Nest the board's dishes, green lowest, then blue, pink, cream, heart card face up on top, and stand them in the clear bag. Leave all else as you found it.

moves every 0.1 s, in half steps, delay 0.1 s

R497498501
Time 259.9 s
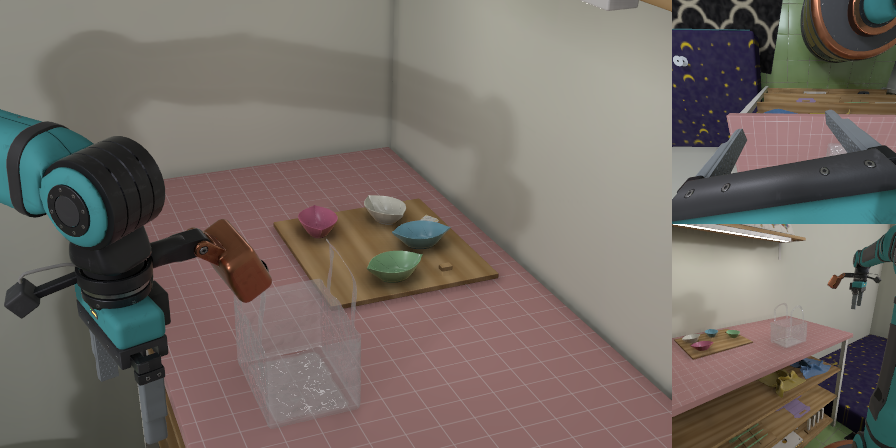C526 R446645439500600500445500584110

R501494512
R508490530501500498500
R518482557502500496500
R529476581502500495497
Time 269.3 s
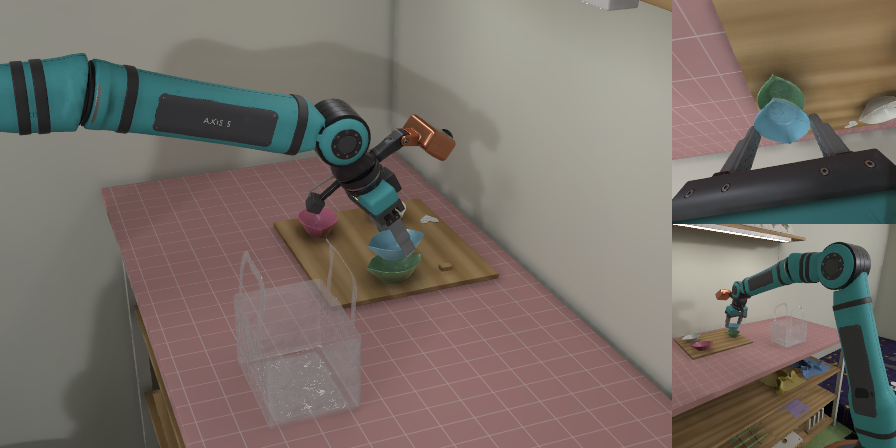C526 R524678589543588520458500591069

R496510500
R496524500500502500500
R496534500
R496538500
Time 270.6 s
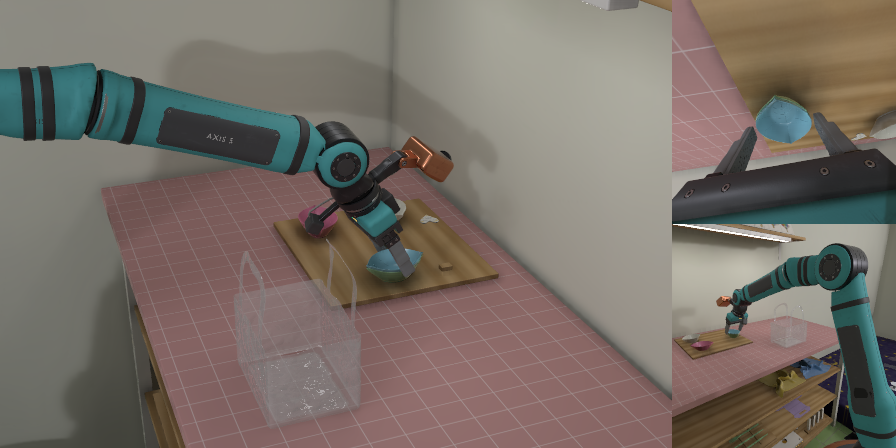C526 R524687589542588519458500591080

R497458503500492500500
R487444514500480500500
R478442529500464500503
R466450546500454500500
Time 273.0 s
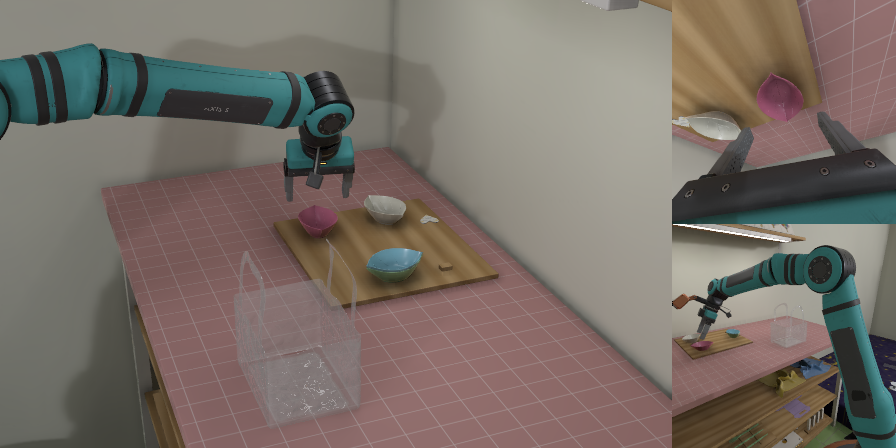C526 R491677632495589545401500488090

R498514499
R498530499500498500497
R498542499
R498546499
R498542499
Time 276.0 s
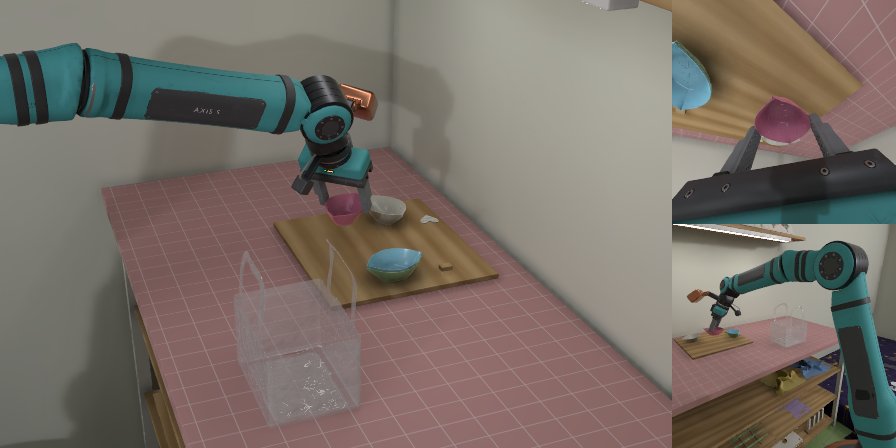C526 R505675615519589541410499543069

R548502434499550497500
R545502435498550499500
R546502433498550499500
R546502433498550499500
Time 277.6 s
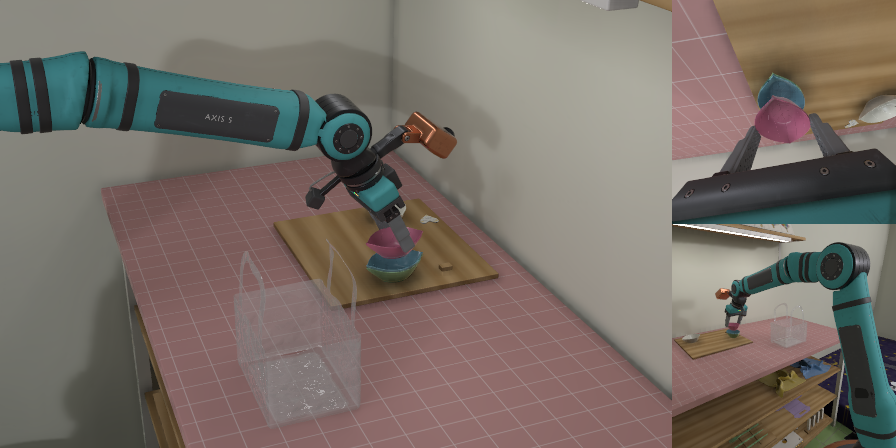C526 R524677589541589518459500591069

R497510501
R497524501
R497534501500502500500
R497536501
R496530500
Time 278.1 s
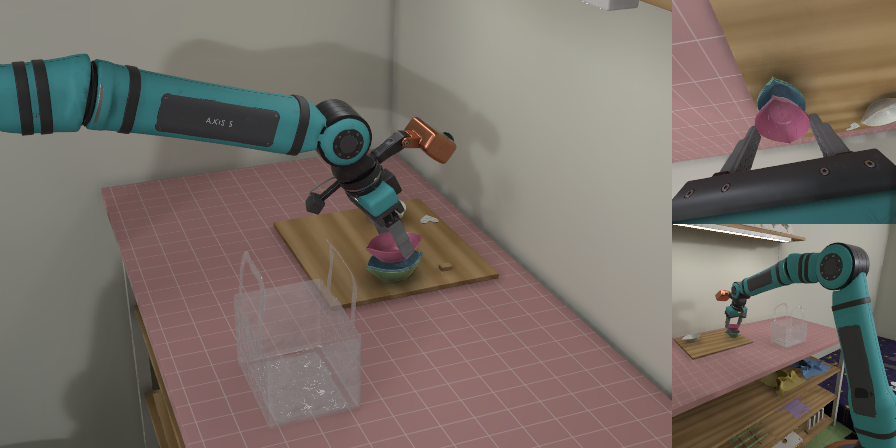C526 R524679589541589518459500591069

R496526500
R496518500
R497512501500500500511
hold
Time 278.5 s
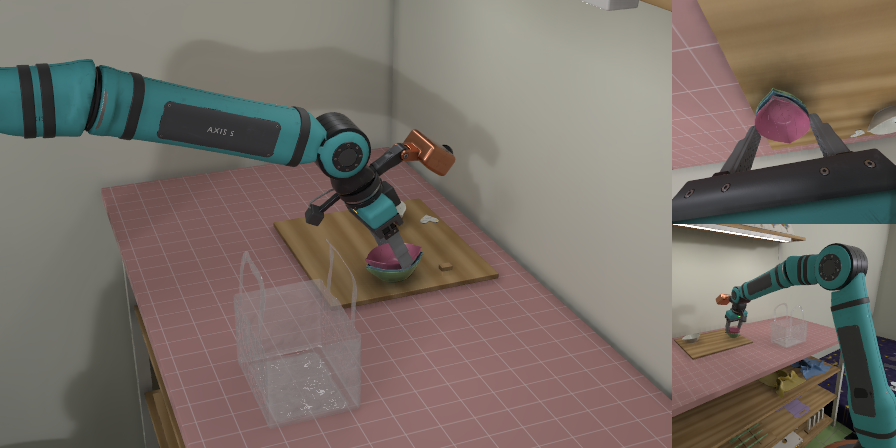C526 R524685589541589518459500591069

hold
hold
R498494499
R497478501500502500500
R499460506500508500500
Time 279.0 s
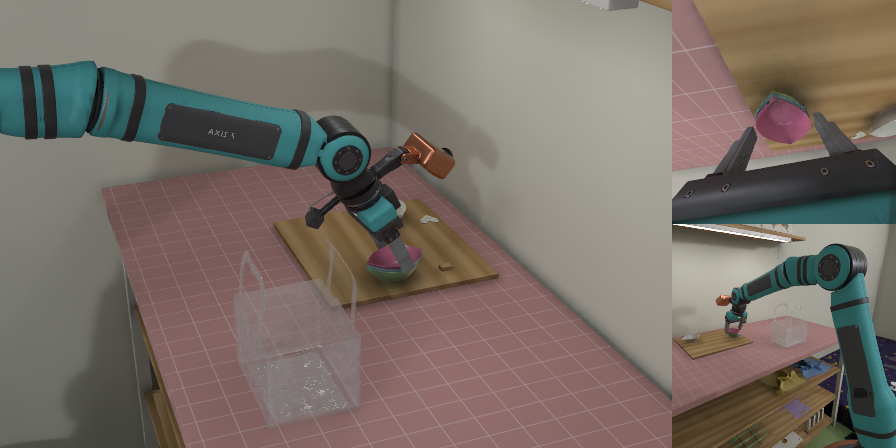C526 R524686589541589518459500591080

R500448520501520498500
R499448535501534498503
R500460553501546498500
R500472564500552500500
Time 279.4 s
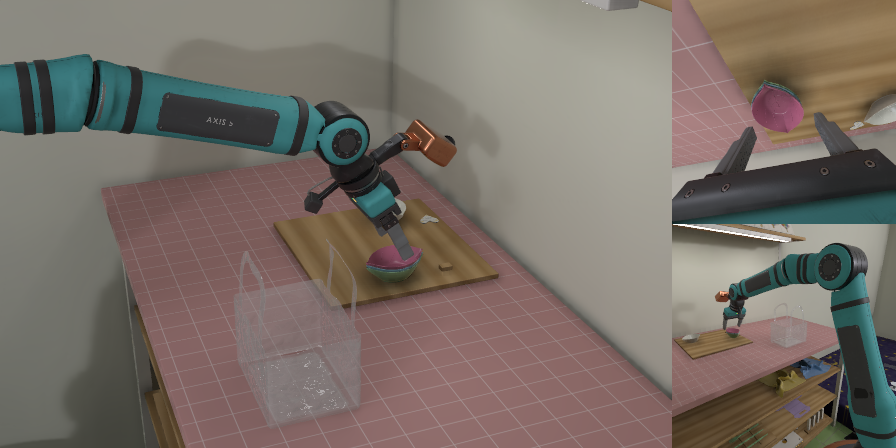C526 R524680591543589515467500594083

R501484571498554499500
R500490572498554499500
R500496572499552497500
R499498574499552497503
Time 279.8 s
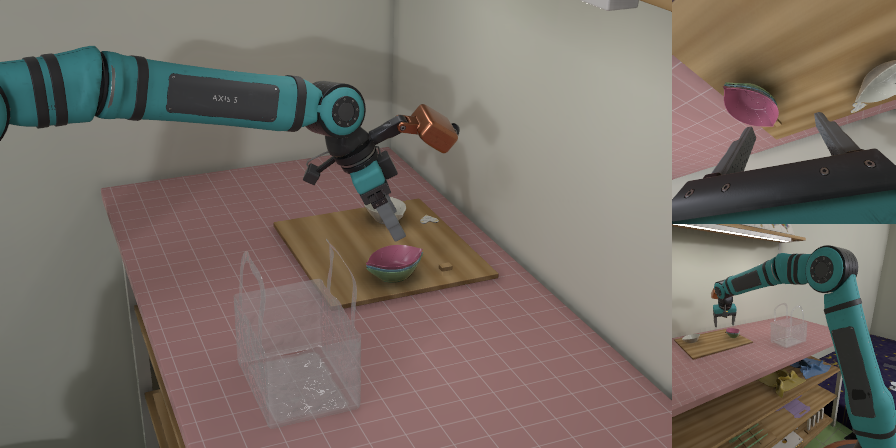C526 R524676600545589504491500600083

R499496574499552497500
R499498574500554500500
R497498573500554500500
R496500575500554500500
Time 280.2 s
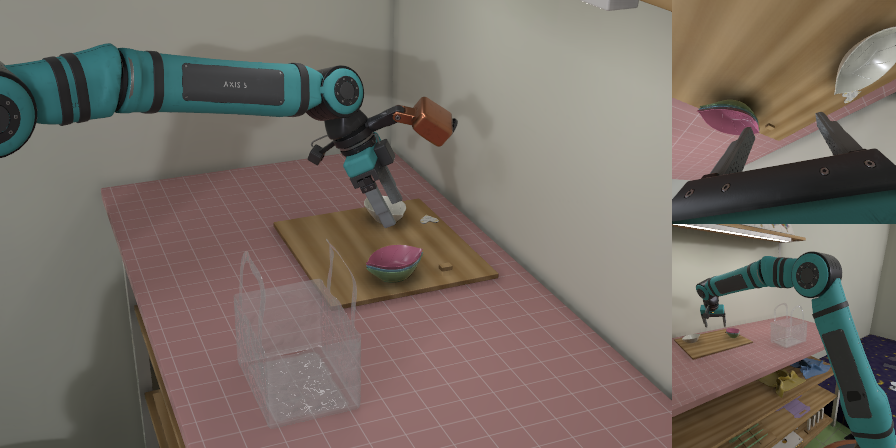C526 R524676613545589489523500597086

R496500575498554499500
R496498575499552497503
R496498575498552499500
R495498573498552499503
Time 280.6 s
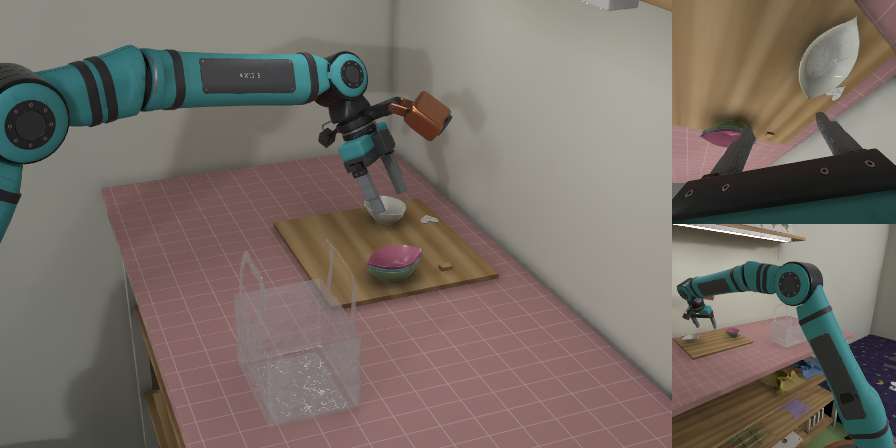C526 R524677624540589477550500587087

R495500573498554499500
R495500573498552499500
R495500564498546499500
R496498553500536500500
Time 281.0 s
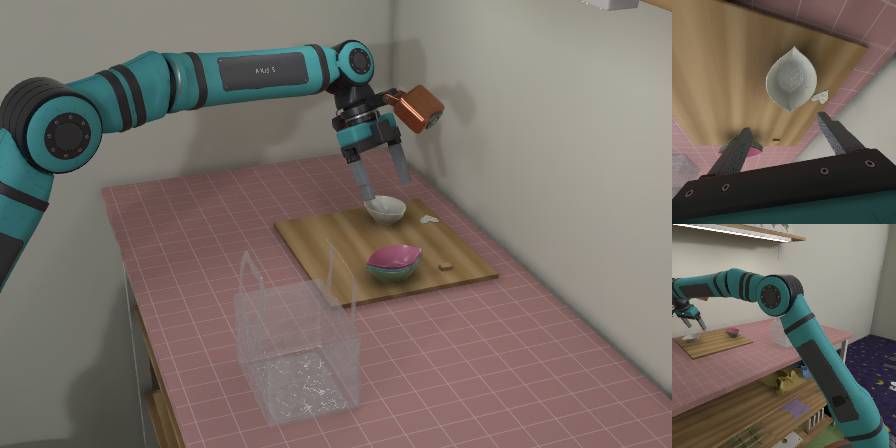C526 R524677636532588466572500569090

R497498531500524500500
hold
hold
hold
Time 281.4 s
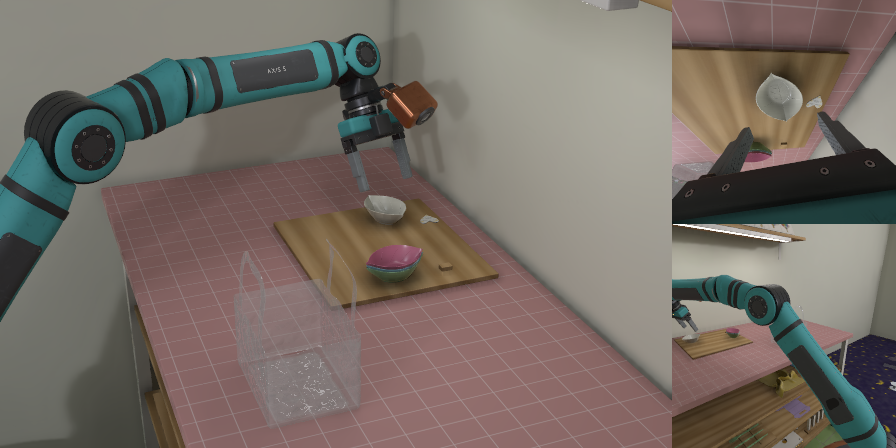C526 R523677643527588461582500557090

hold
R499514497500500500497
R499532497
R499544497
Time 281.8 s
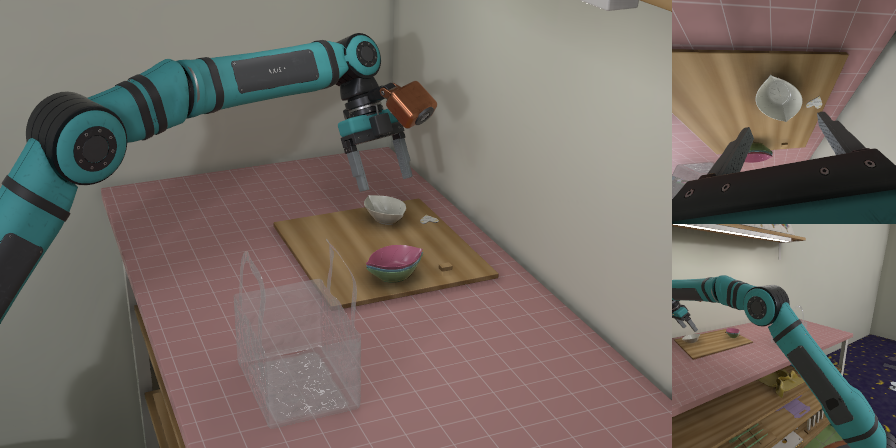C526 R523677643526588461583500556087

R499546497
R499542497
R499536497
R499526497
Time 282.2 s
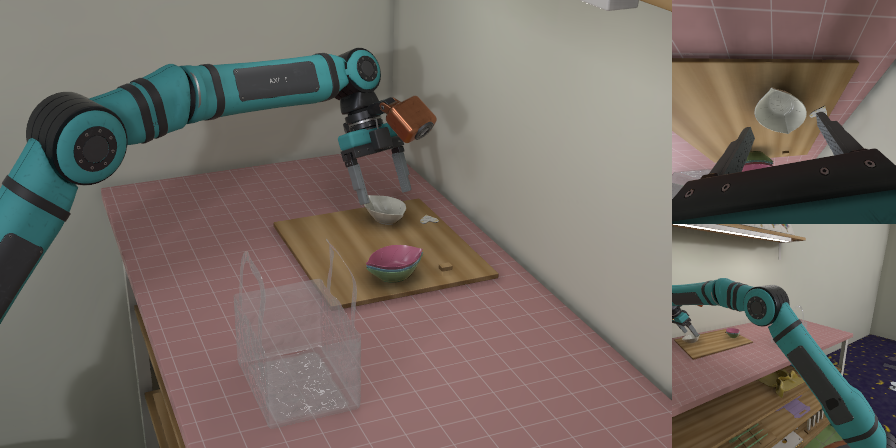C526 R523684643526588461583500556087

R499518497
hold
hold
R498500499
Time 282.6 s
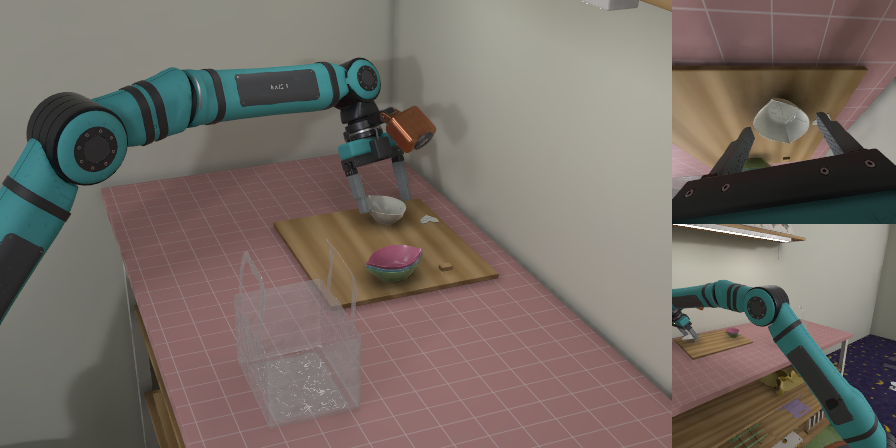C526 R523688643526588461583500556087

R498498499500498500460
R498498499500498500460
R499496497500500500460
R499498497500500500490
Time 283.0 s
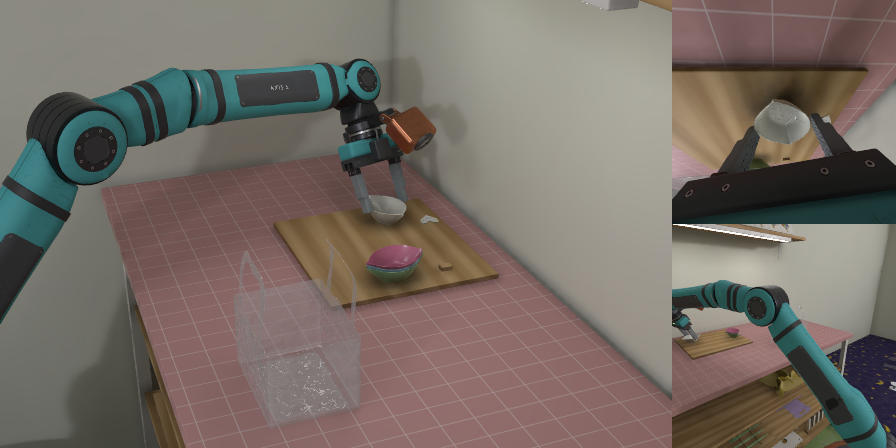C526 R523689643527588461582500557069

R499486497500500500490
R499468497500500500490
R500446496500492500500
R501428489500476500500
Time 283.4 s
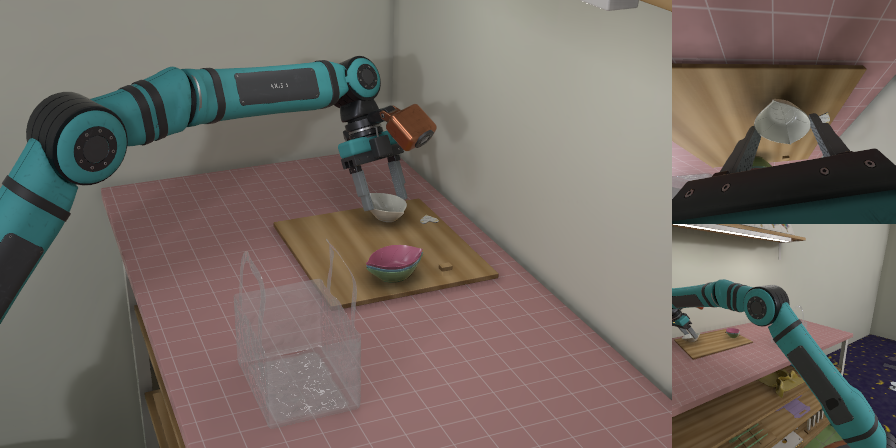C526 R523686643526588461582500557069

R502426477500462500500
R502434457500452500500
R502450442503448499500
R502466428503446499500
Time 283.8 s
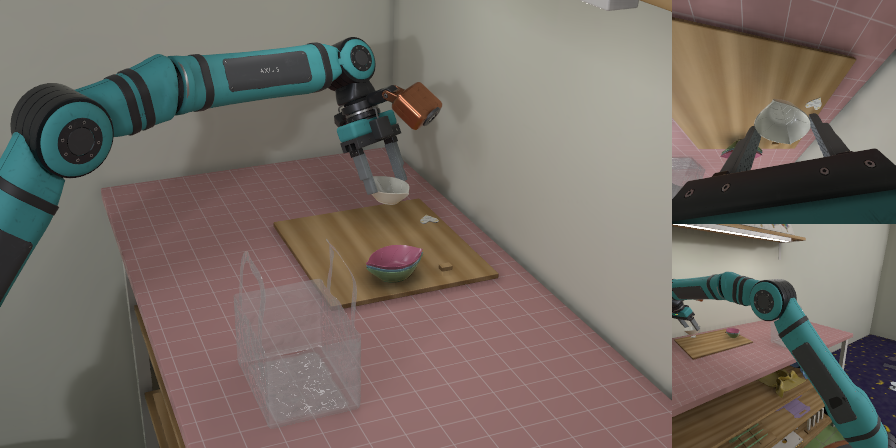C526 R524676639533588466570501571069

R503480422503446499500
R500490419501446498500
R501496417501446498500
R500500419501446498500
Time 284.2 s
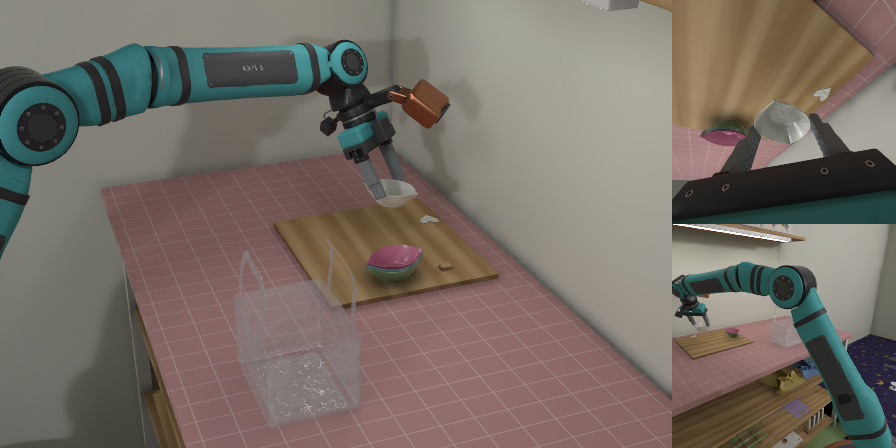C526 R524674627541588478546500589069

R500500419500446500500
R498500418500446500500
R498500418500446500500
R496500417501446498500
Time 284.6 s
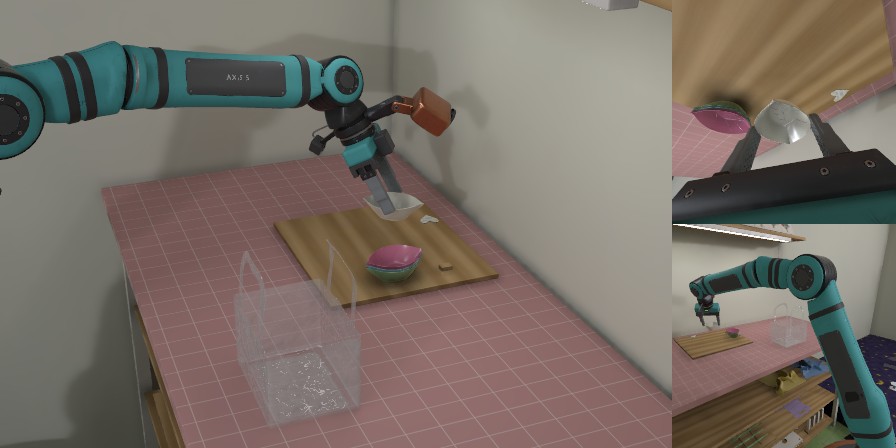C526 R525674615546588491519501598069

R498500418503446499500
R497500420502446501500
R497500420500446500500
R496500421500448500500
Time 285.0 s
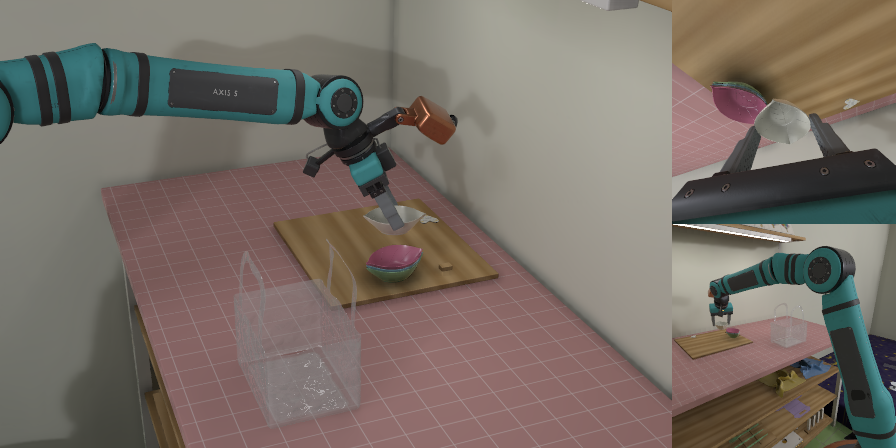C526 R524675602546588505489500599069

R495500425501452498500
R496500437500458500500
R495498454500470500500
R497498472500482500500
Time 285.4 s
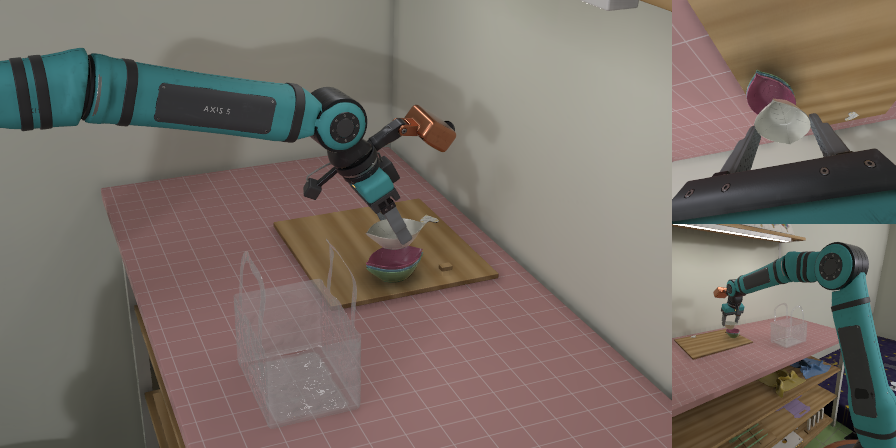C526 R524675591544588516465500594069

hold
hold
hold
hold
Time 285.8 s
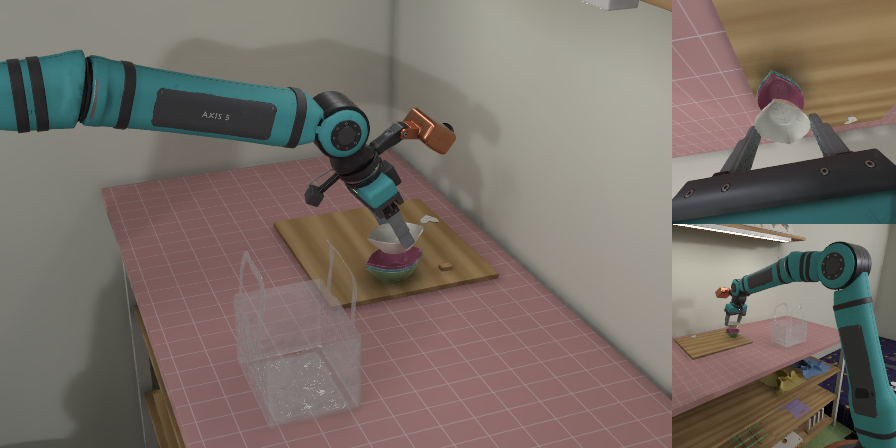C526 R524675589543588519460500592069

hold
R496512500500498500500
R496526500
R496536500
R497538501
R497532501
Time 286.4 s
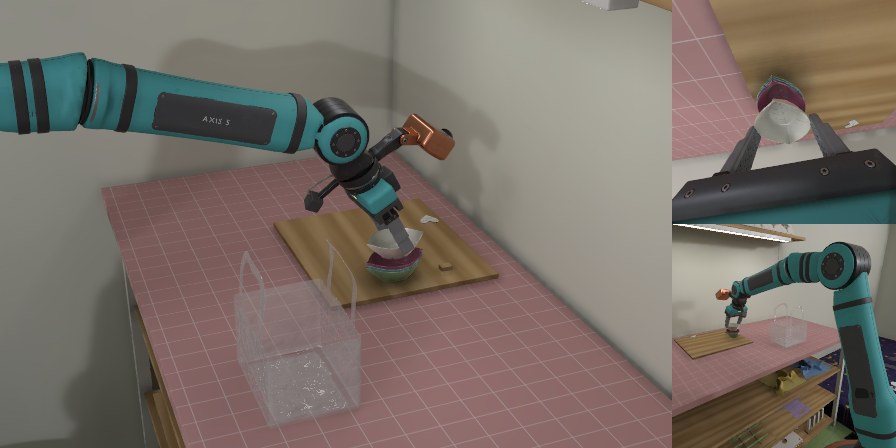C526 R524678589543588519459500591069

R497528501
R498520499
R498514499500500500511
hold
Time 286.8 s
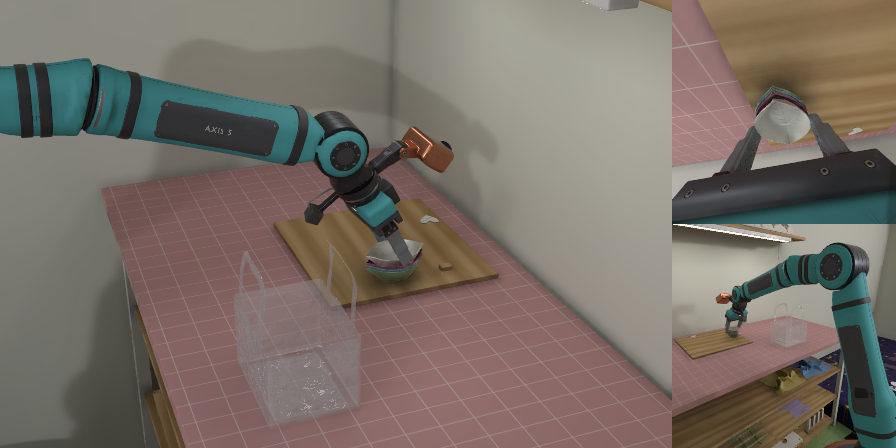C526 R524683589543588519459500591069

hold
hold
R497494501
R498480504500498500500
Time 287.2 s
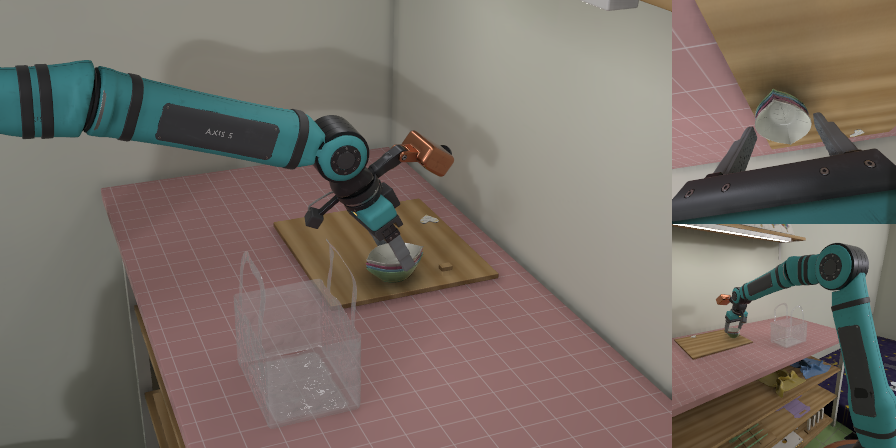C526 R524685589543588519459500591080

R500464509499492502500
R502458519498480504500
R506460529498468505497
R509472539496458509500
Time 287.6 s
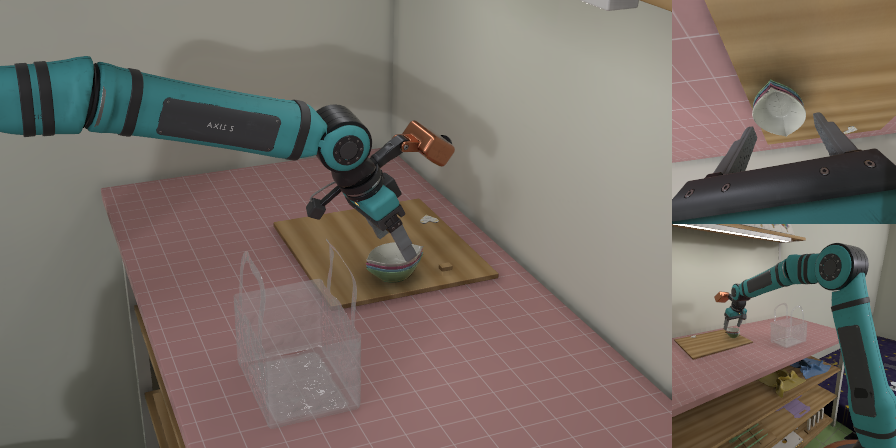C526 R524680590540589521454500589080

R510480544493452510496
R511488547493450510500
R512494550493450510500
R512498550492450507500
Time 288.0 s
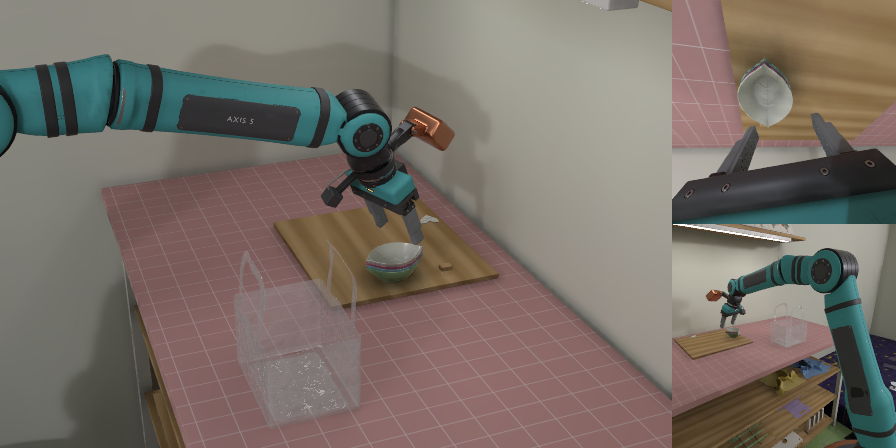C526 R526678596531591526436501577074

R512502550492450507495
R511504549490450507500
R511504547490450507500
R513504548490450507500
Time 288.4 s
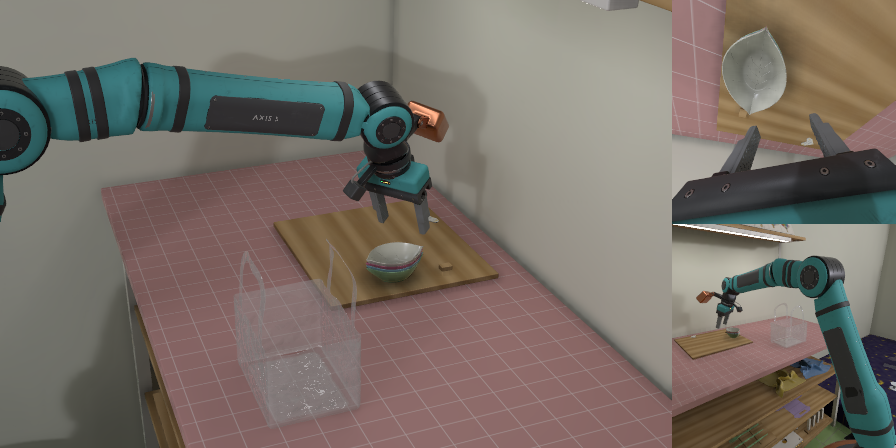C526 R528678605519594528416501554069

R513504548490450507496
R513504548489450506500
R513504548489450504497
R514504546488450503500
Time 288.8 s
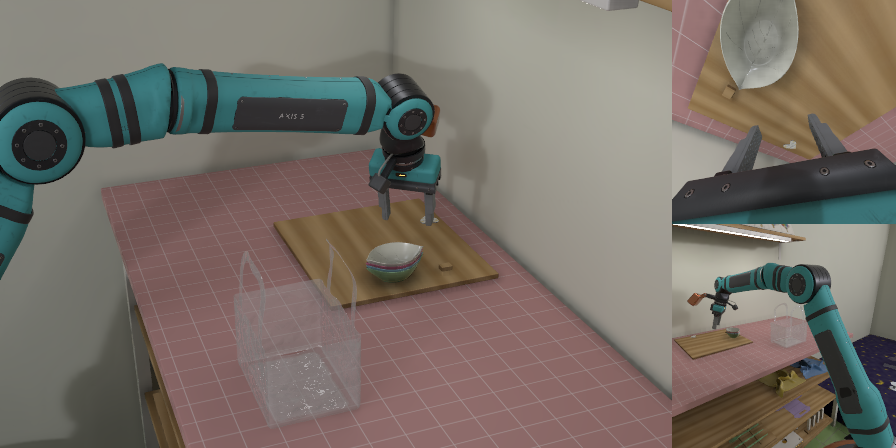C526 R530679611510596527405500533065

R515504544488450503500
R515504544488450501500
R514504546488450501495
R514504546489450499500
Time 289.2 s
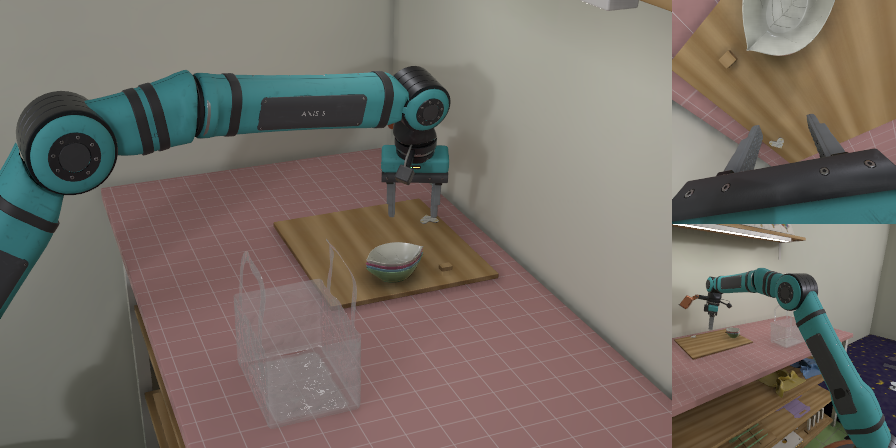C526 R533680619501598521400500503057

R515504544489450499500
R518504543487450499500
R517504545487450499495
R516504547488450497500
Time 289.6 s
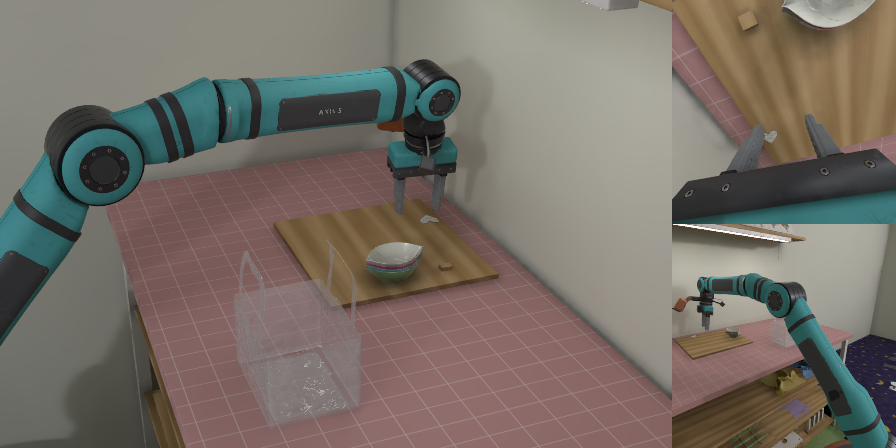C526 R536681626497599514403500476052

R517504545489450495500
R518502543489450495500
R518504543489450495496
R519504544490450493500
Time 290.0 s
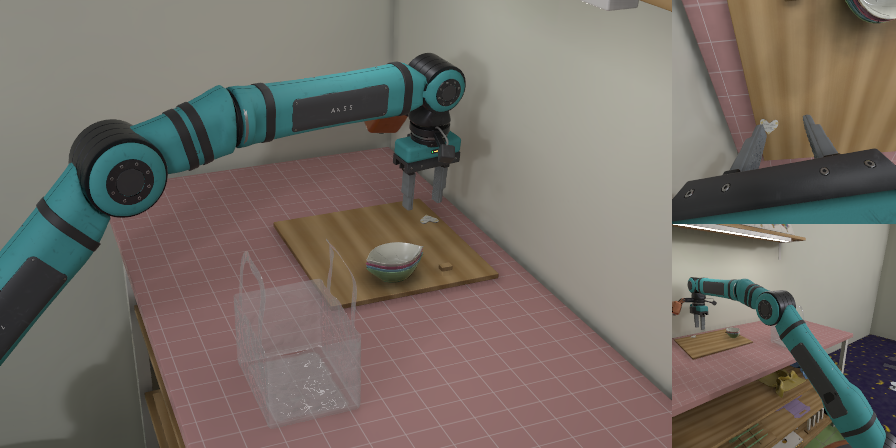C526 R539682633496600507413500450048

R519504544490452493500
R516502538493458492500
R512502532494466495500
R508500521495478496500
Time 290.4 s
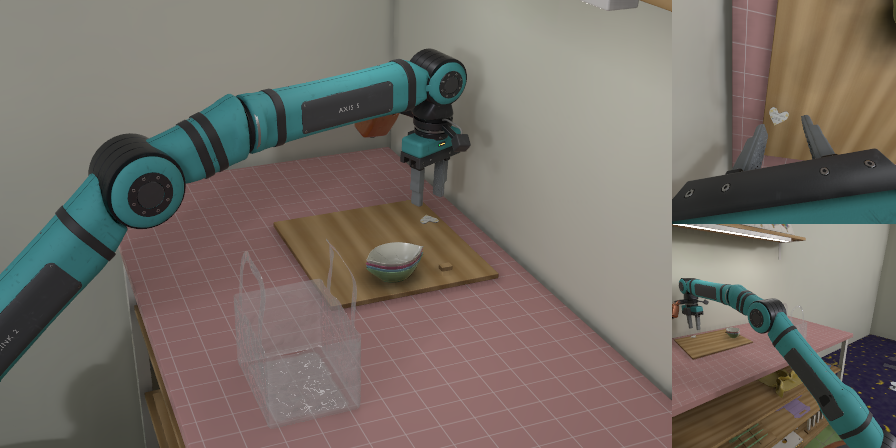C526 R542683640499600502428500430048

hold
hold
R498498499
hold
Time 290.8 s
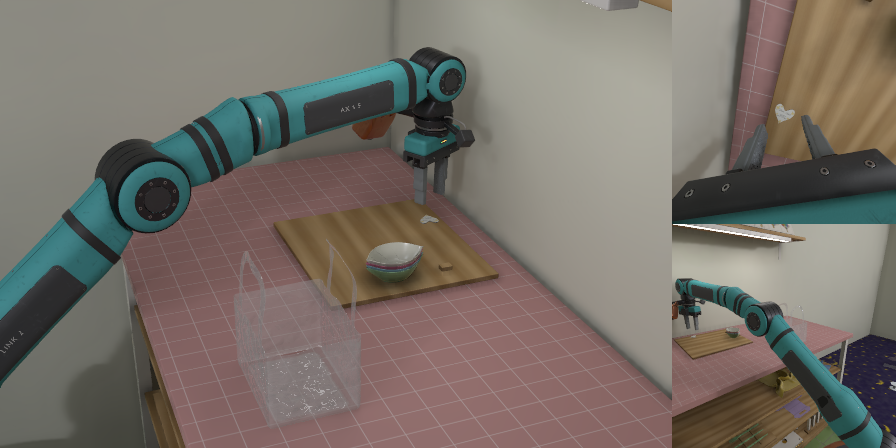C526 R543684642500600500433500425048

hold
R496514498500500500497
R496532498500500500496
R495546498
R495548498
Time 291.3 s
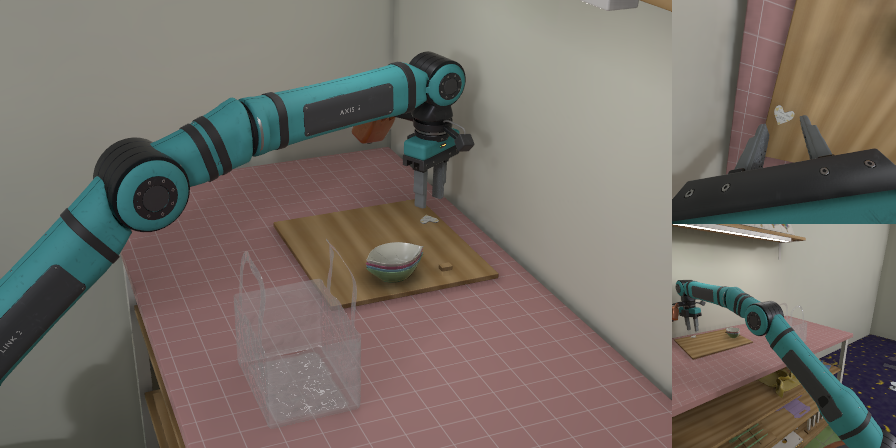C526 R543686641500600500433500425044

R495542498
R496536498
R498526499
R498518499
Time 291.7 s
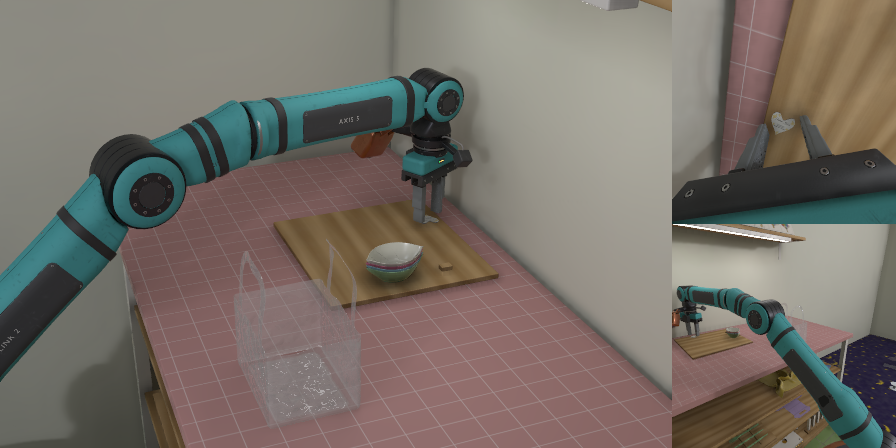C526 R542693641500600500433500425044

hold
R498502499
hold
R498500499500500500497
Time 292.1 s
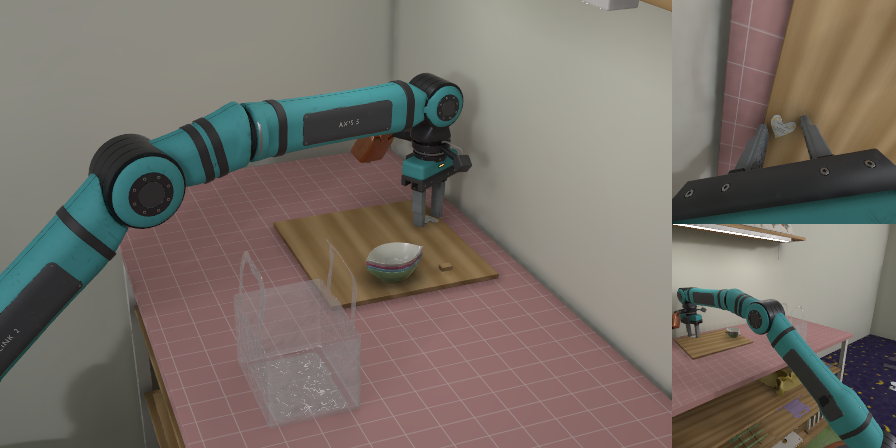C526 R542695641500600500433500425045

R498500499500500500496
hold
R498500499500500500497
hold
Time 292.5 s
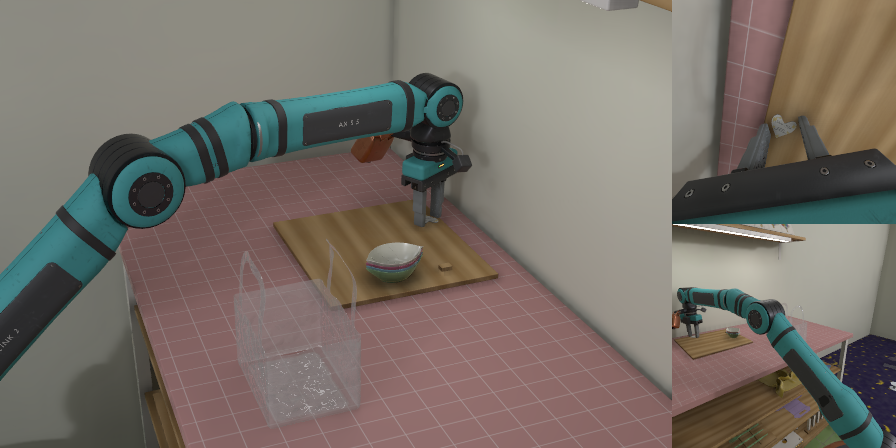C526 R542695641500600500433500425037

R498500499500500500497
hold
R498500499500500500497
hold
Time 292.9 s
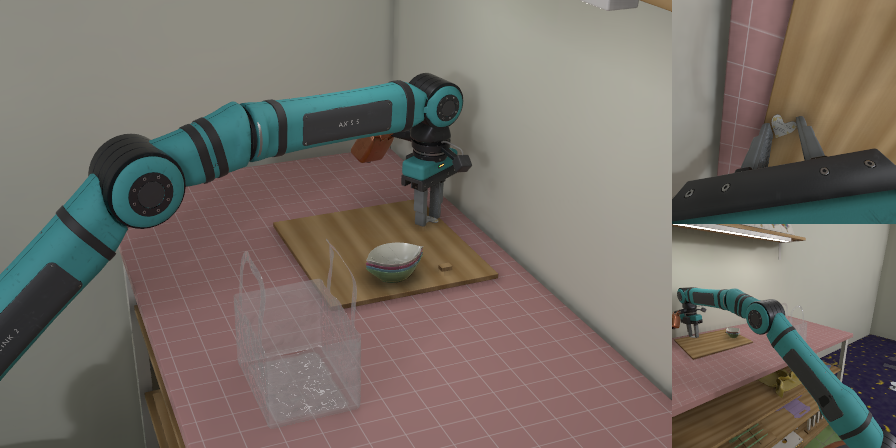C526 R542695641500600500433500425032

hold
R498498499
R498482499
R496460498
R496426498500506500500
R493402490500512500500
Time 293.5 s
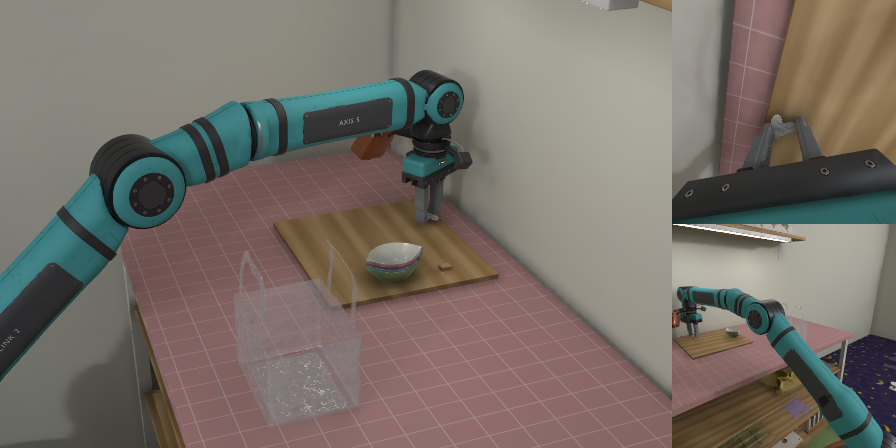C526 R542694641500600500433500425032

R484400462500518500500
R472410428500524500500
R459436393500526500500
R451462372500528500500
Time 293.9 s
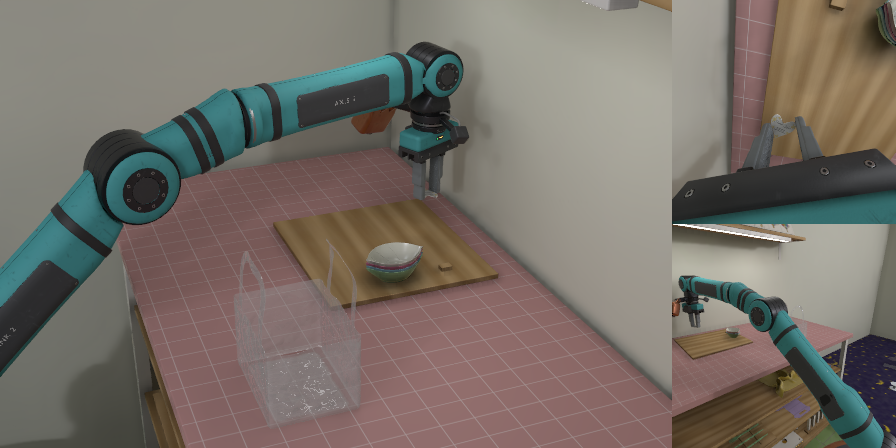C526 R540678635500600500427500432032

R447486361500528500500
R447498357500528500500
R446502359500526500497
R447502366500526500496
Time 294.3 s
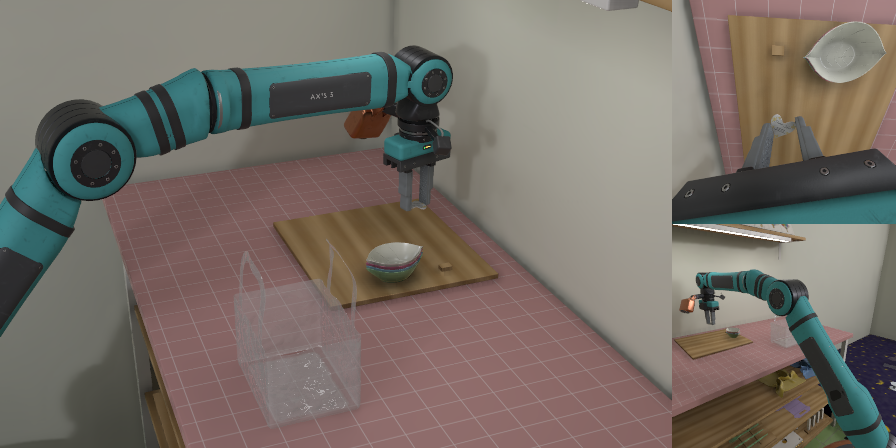C526 R533676614500600500417500444032

R451502381500522500509
R458502395500520500500
R466502416498516499500
R473500433498512499500
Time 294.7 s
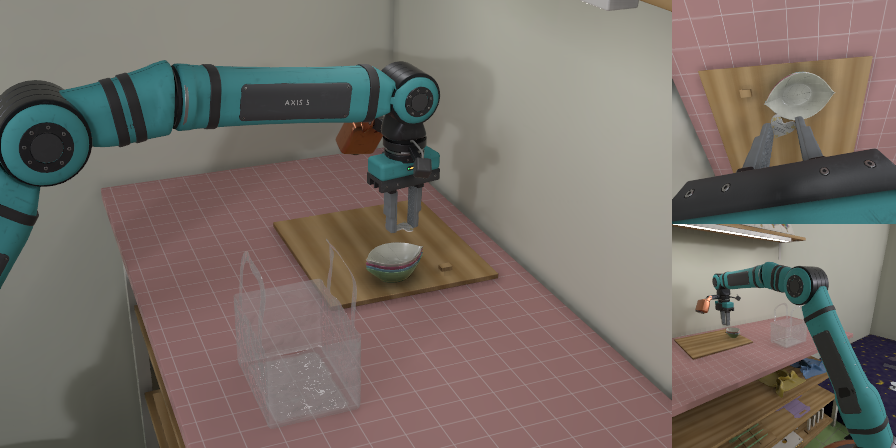C526 R526677596500600501411500454032

R482498459498508499500
hold
R495498491
hold
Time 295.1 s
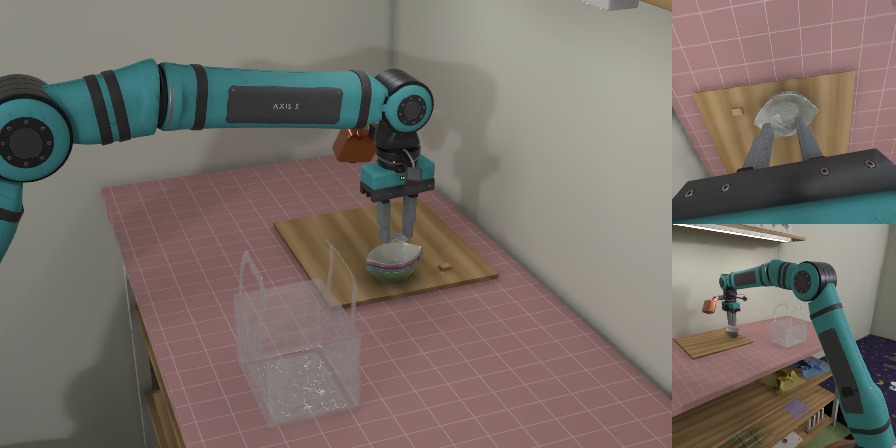C526 R524677589500600500409500458032

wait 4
R497496501
hold
hold
R495512502
R495526502500498500500
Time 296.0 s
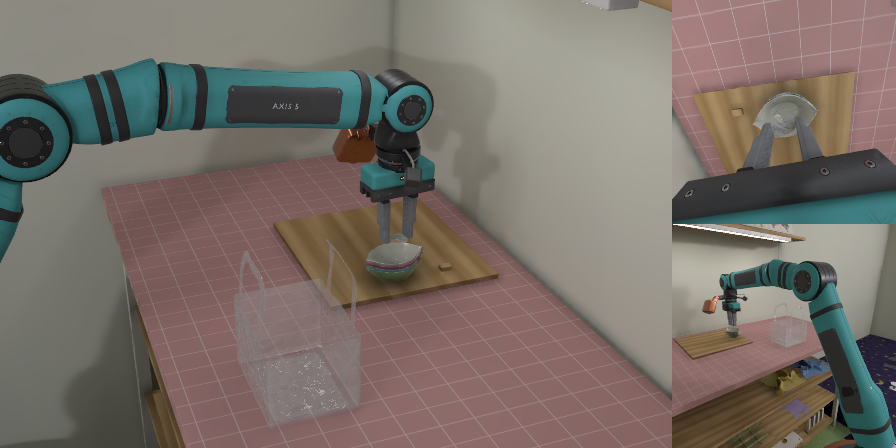C526 R524677589500600500409500458032

R495538502
R495540502
R496536500
R496530500
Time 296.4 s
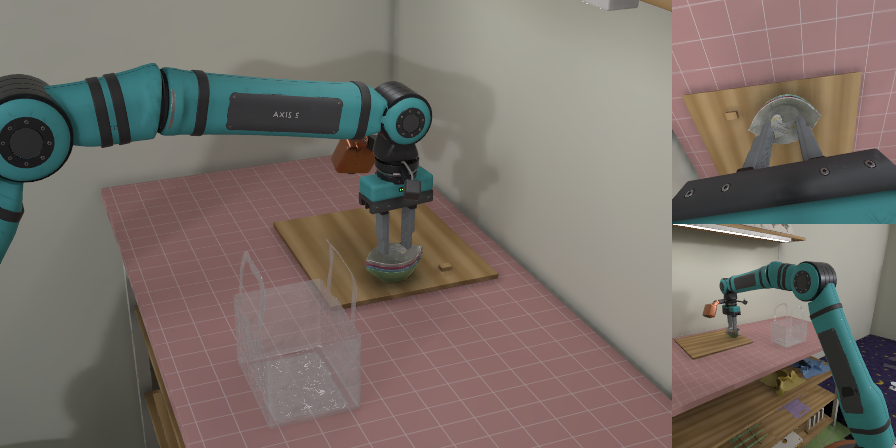C526 R523683589500600500409500458032

R496522500
R497516501500500500510
R497508501500500500504
R498498499500500500497
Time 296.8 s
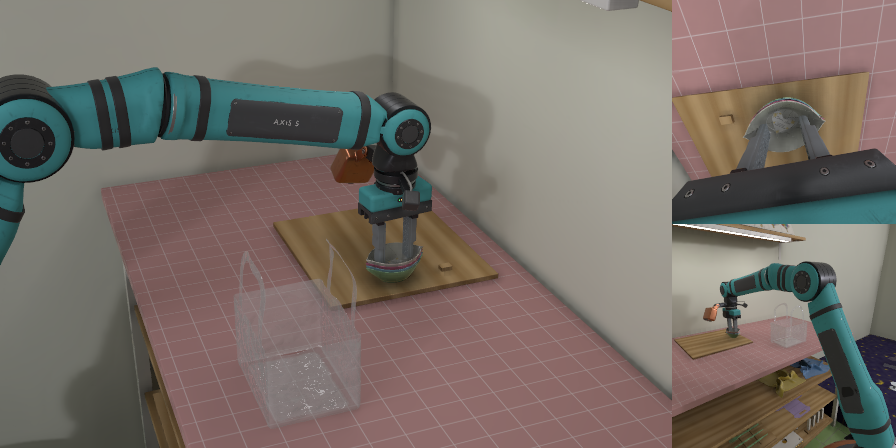C526 R523687589500600500409500458042

R498478499
R498458499
R498448499498508499500
R498450499496516498505
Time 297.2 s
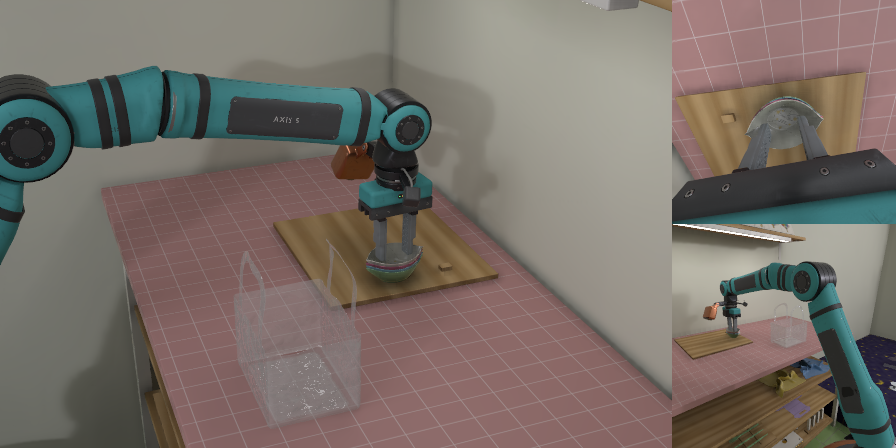C526 R523684589500600500409500458039

R498462499495530498500
R498476499491540496505
R499486497488548497500
R499492497488550497505
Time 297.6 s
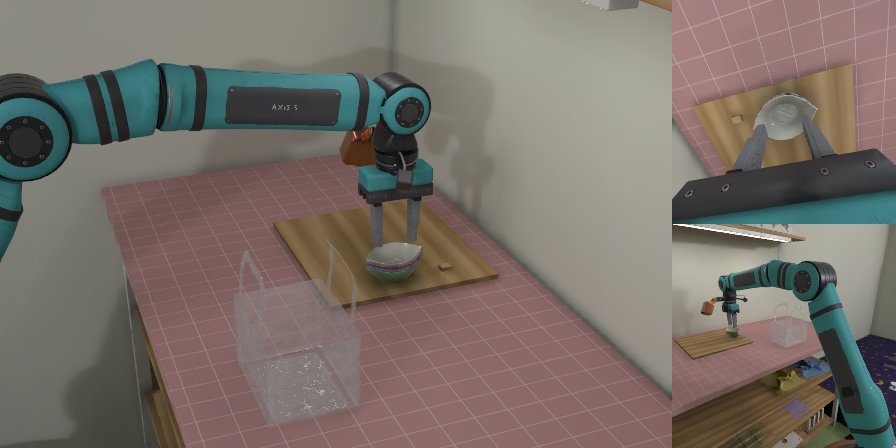C526 R523678589501600497404500472049

R499492497487552499500
R496492498487552499505
R496494498487552500500
R496494498487552500505
